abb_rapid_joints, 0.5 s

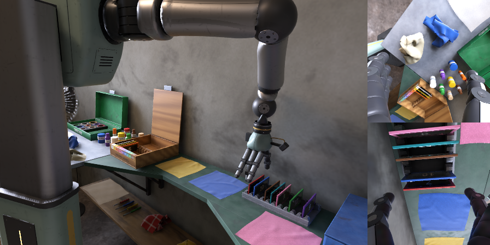R joints 92 100 -125 102 -57 -7 -64, 279 -587 90, 1 -1 -100, -90 44 -1, 123, tips 0 -71 145, 23 102 129, 0 70 146, -23 101 130. L joints 137 75 -134 132 -84 9 -22, 368 371 303, -1 0 -100, 97 25 -1, 126, tips 0 76 145, 23 -74 147, 0 -74 147, -23 -74 147. Torso joints 879. Base. Camera -543 -585 454, 92 32 -24, 33 -94 2
T_ROB_R: MoveAbsJ [92.5,99.6,-125.5,101.8,-57.2,-7.4,-63.8], vmax, fine, tool0;
T_ROB_R: g_MoveTo 122.5;
T_ROB_R: Set_thumb [0.0,-70.6,145.3];
T_ROB_R: Set_index [23.0,102.2,129.1];
T_ROB_R: Set_middle [0.0,69.6,146.0];
T_ROB_R: Set_ring [-23.0,101.3,130.4];
T_ROB_L: MoveAbsJ [136.5,75.2,-134.2,132.2,-84.0,9.1,-22.2], vmax, fine, tool0;
T_ROB_L: g_MoveTo 126.1;
T_ROB_L: Set_thumb [0.0,75.8,144.9];
T_ROB_L: Set_index [23.0,-74.1,146.5];
T_ROB_L: Set_middle [0.0,-74.1,146.5];
T_ROB_L: Set_ring [-23.0,-74.1,146.5];
Set_torso [878.9];
Set_base [0.0,0.0,0.0];

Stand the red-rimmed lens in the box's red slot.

T_ROB_R: MoveAbsJ [91.7,98.9,-126.4,101.5,-55.4,-7.3,-63.5], vmax, fine, tool0;
T_ROB_R: g_MoveTo 122.7;
T_ROB_R: Set_thumb [0.0,-70.8,145.2];
T_ROB_R: Set_index [23.0,102.3,129.1];
T_ROB_R: Set_middle [0.0,69.2,146.1];
T_ROB_R: Set_ring [-23.0,102.7,129.5];
Set_base [0.1,-0.2,0.0];
